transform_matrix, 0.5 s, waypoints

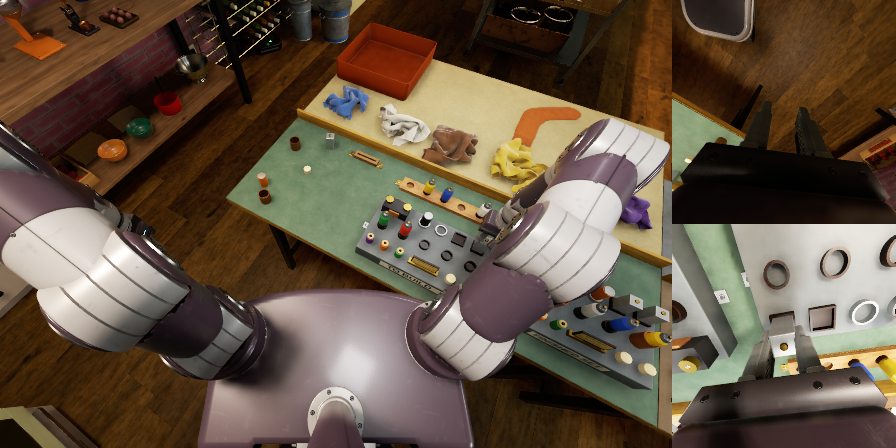R 346 -441 109, 2 -2 -100, 49 87 0, 30. L 263 453 227, 0 0 -100, 0 100 0, 34. Base. Head 0 62. Camera 3 2 867, 47 0 -88, 0 -100 0
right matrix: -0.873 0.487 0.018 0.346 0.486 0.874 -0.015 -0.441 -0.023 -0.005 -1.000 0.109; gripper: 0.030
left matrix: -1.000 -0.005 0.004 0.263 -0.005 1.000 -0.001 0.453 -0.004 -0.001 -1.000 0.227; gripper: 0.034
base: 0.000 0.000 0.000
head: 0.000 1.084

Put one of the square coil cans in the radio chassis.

right matrix: -0.873 0.487 0.013 0.344 0.487 0.873 -0.009 -0.439 -0.016 -0.001 -1.000 0.089; gripper: 0.020
left matrix: -1.000 -0.008 0.000 0.263 -0.008 1.000 0.003 0.453 0.000 0.003 -1.000 0.227
base: 0.000 0.000 0.001
head: -0.002 1.084
